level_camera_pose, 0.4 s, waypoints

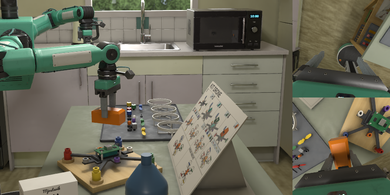R -135 411 1445, 0 100 1, -35 0 -94, 52. L -318 317 2281, 0 100 0, 25 0 -97, 110. Base. Camera 1341, 0 24 97, 100 1 0
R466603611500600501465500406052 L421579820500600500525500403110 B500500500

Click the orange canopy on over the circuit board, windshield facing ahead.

R468602588499600501511501401044
